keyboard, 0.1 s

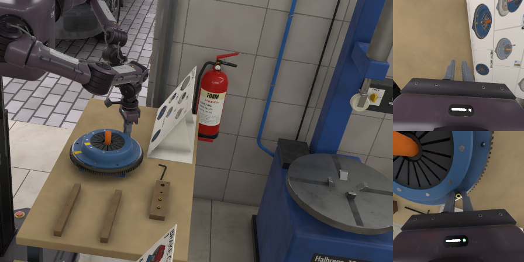R -134 1036 1652, 0 100 -1, -40 1 91, 17. L -157 970 1845, 39 92 6, 88 -35 -32, 16. Base. Camera 1119, 8 51 86, 99 -15 0

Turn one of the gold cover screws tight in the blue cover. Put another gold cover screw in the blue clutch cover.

R> d1 r3 w1
